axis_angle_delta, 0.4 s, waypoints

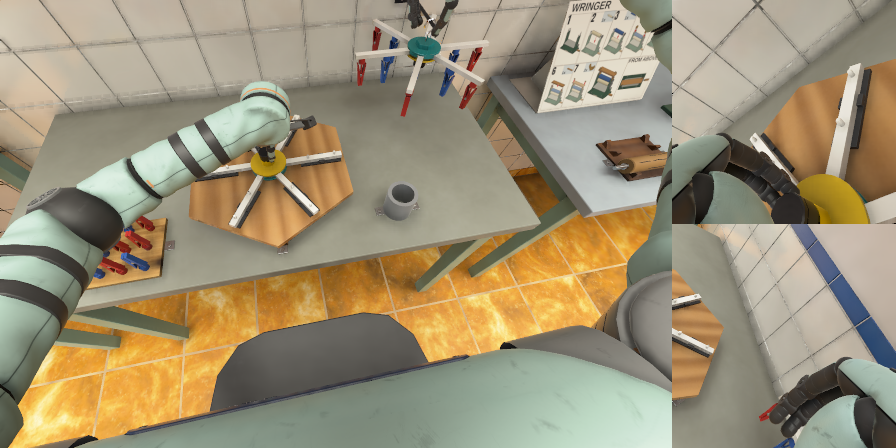R 580 -266 352, 0 0 -100, 82 57 0, 26, tips 13 20 105, 18 59 105, 3 59 105. L 562 50 124, 0 0 -100, -92 -40 0, 25, tips 14 -21 104, 18 -58 105, 3 -59 105. Base. Camera 108 -15 587, 46 -10 -88, -19 -98 2

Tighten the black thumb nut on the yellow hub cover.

right position: 0.0 0.0 0.0; rotation: -1.00 0.04 -0.05 0.1; gripper: 2.6; thumb: 0.0 0.0 0.0; index: 0.0 0.0 0.0; middle: 0.0 0.0 0.0
left position: -0.2 0.2 0.0; rotation: -0.01 0.01 -1.00 51.0; gripper: 1.0; thumb: 0.0 -1.0 -0.2; index: -0.1 0.8 -0.2; middle: 0.0 0.5 -0.1
base: 0.0 0.0 0.0
